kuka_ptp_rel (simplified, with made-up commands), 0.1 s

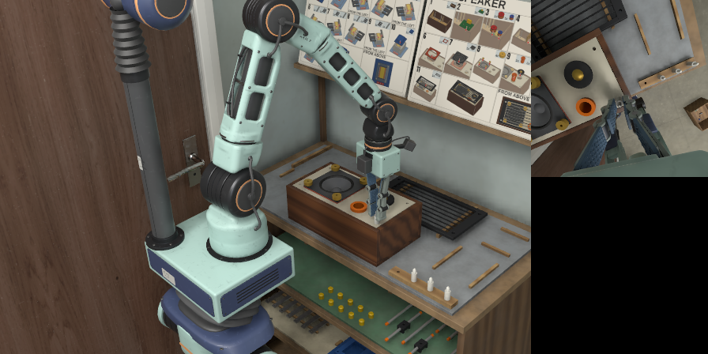R joints -1 16 -17 126 8 38 -12, 393 -90 157, 0 0 -100, -17 -99 0, 16. Torso joints 379. Base. Camera -675 -999 1090, 54 67 -51, 75 -65 -7

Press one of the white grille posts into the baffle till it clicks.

PTP_REL {A1 -0.02, A2 -0.09, A3 -0.01, A4 0.07, A5 -0.03, A6 -0.01, A7 0.02}
GRIP(24.2)
